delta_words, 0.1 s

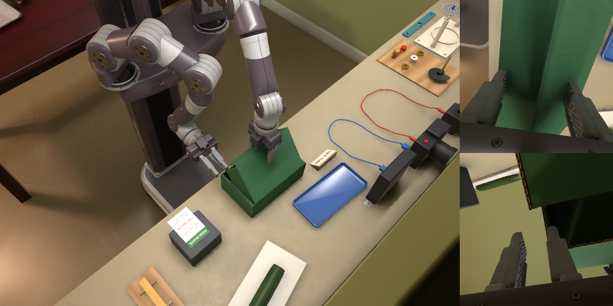R -45 1016 619, 62 15 -77, 78 -5 62, 27. L 90 968 658, -1 100 2, 66 2 -75, 69. Base. Camera 1985, -1 83 56, 100 1 0

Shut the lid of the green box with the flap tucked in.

R left 19 up 11 near 15 tipaway 2 tipleft 2 open 3 L right 1 down 3 near 1 tipnear 1 tipright 1 close 7 B500500500
